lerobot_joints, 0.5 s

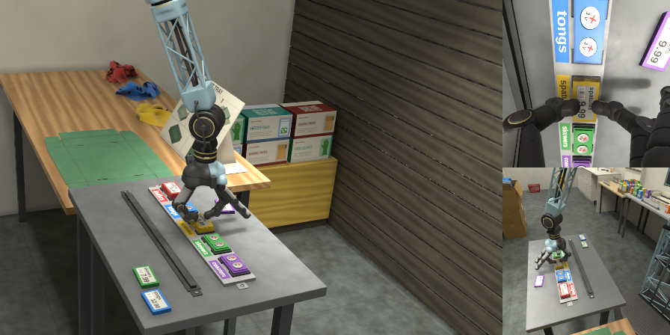R joints 21 75 -11 85 29 22 -36, 669 -338 33, 1 0 -100, 96 -26 1, 16, tips 0 -22 157, 30 121 160, 0 18 159, -30 121 160. Torso joints 877. Camera -317 -1491 846, 65 65 -39, 73 -68 10
{"j1.pos": 21.3, "j2.pos": 75.4, "j3.pos": -10.8, "j4.pos": 85.0, "j5.pos": 29.1, "j6.pos": 21.9, "j7.pos": -35.9, "grip.pos": 11, "thumb_x.pos": 0.0, "thumb_y.pos": -21.7, "thumb_z.pos": 156.5, "index_x.pos": 30.3, "index_y.pos": 121.3, "index_z.pos": 159.7, "middle_x.pos": 0.0, "middle_y.pos": 17.8, "middle_z.pos": 159.1, "ring_x.pos": -30.3, "ring_y.pos": 121.5, "ring_z.pos": 160.0, "t1.pos": 877.0}

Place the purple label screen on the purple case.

{"j1.pos": 17.6, "j2.pos": 75.3, "j3.pos": -12.7, "j4.pos": 82.2, "j5.pos": 30.4, "j6.pos": 24.6, "j7.pos": -30.0, "grip.pos": 21, "thumb_x.pos": 0.0, "thumb_y.pos": -28.6, "thumb_z.pos": 158.2, "index_x.pos": 30.3, "index_y.pos": 124.8, "index_z.pos": 156.7, "middle_x.pos": 0.0, "middle_y.pos": 27.2, "middle_z.pos": 160.1, "ring_x.pos": -30.3, "ring_y.pos": 124.6, "ring_z.pos": 156.9, "t1.pos": 877.7}
